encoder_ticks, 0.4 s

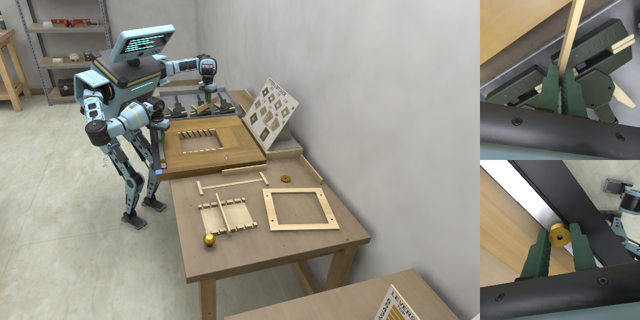R joints 103 42 -71 123 82 -102 149, 424 -166 871, 0 0 -100, -95 -31 0, 25. L joints 124 67 -83 123 97 -97 -32, 421 306 936, 0 0 -100, -100 -1 0, 6. Torso joints 358. Base. Camera 1496 -1259 1712, -39 74 -54, 87 49 4
3215,2527,1239,3442,2983,883,3748,25,3457,2808,1099,3452,3147,943,1681,6,358,0,0,2048

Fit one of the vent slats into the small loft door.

3216,2529,1239,3443,2981,886,3676,44,3457,2808,1099,3452,3147,943,1682,0,358,0,0,2048
